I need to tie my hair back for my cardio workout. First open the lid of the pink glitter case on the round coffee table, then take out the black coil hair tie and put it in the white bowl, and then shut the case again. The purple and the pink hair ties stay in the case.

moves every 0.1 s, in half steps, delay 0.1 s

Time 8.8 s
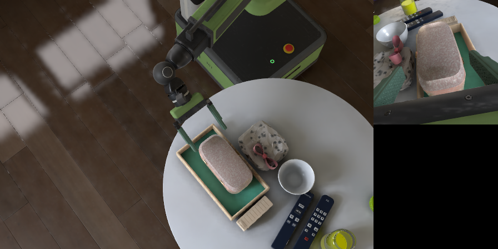C572 R497877356553549431420500440110e479843420

R541534440513500510500
R531536455514500511500
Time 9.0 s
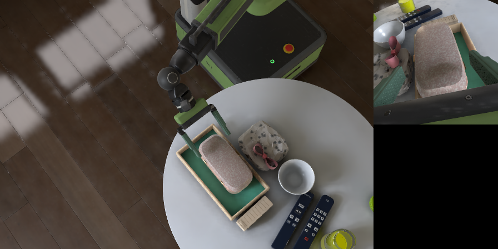C572 R502880350551554433420500440110e483843415

R519536474514500511500
R508526488510500510500
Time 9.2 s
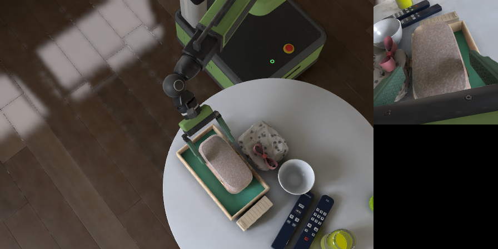C572 R504883347549558435420500440110e485843411

hold
hold
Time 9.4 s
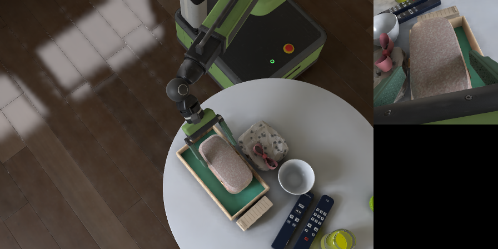C572 R504884346548561437420500440110e486843410

R500502500
hold
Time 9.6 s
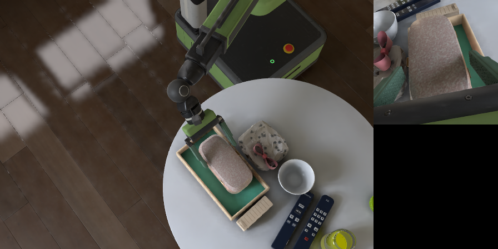C572 R504884346548561437420500440110e486843410

hold
R500500500500500500494
hold
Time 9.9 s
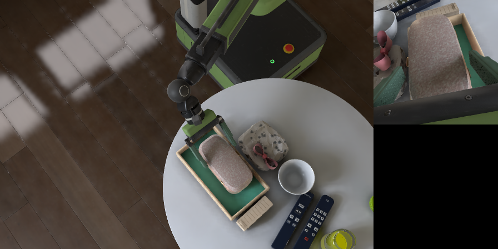C572 R504884346548561437420500440104e486843410

R500500500500500500494
hold
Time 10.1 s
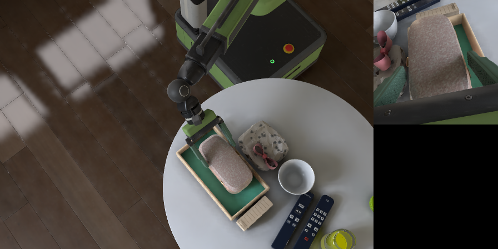C572 R504884346548561437420500440098e486843410

R500500500500500500494
hold
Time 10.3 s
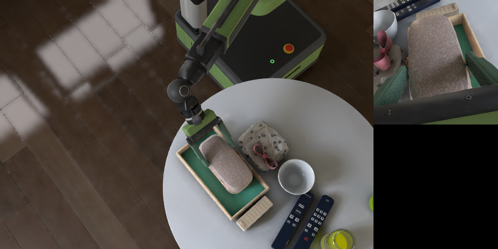C572 R504884346548561437420500440093e486843410

R500500500500500500494
hold
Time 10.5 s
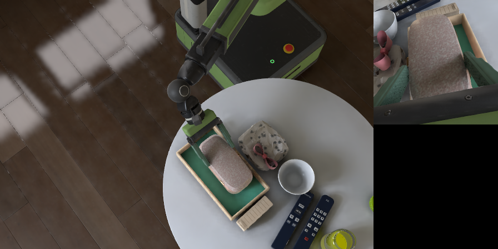C572 R504884346547561437420500440092e486843410

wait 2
R500504500504500498500
R497510503508500497500
R497512503513500493500
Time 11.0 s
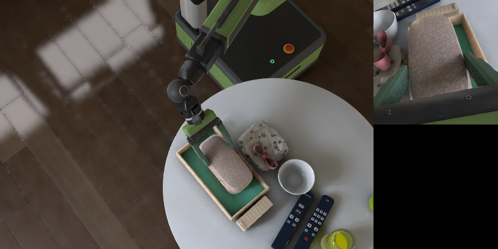C572 R504884346548561437420500440092e486843409

R496508502515500487500
R496502502519500477500
